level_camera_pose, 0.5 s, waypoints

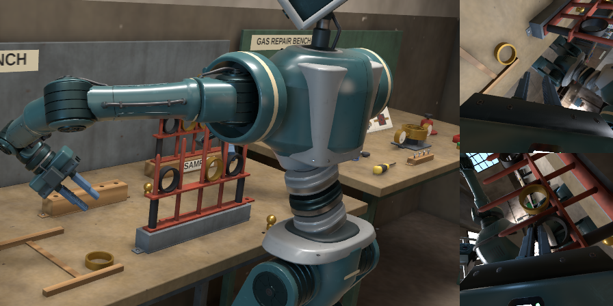R 62 498 1637, 9 18 -98, 16 97 20, 8. L -253 542 1313, 78 63 7, 62 -78 10, 26. Base. Camera 700, 3 29 96, 99 -12 0
R516625659509518402516597520008 L437636578578563507562422510026 B500500500

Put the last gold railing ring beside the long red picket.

R516625659509518402516597520026
